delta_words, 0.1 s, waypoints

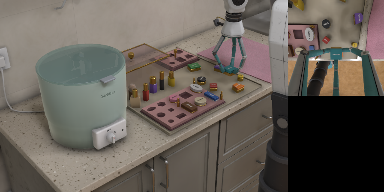R 304 782 1491, 0 100 0, 99 0 16, 39, tips 0 -27 198, 23 15 199, -20 12 198. Base. Camera 879, -2 51 86, 100 4 0

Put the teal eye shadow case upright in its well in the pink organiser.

R left 48 up 5 near 17 cw 1 close 14t500513496i484485494m513494496 B500500500
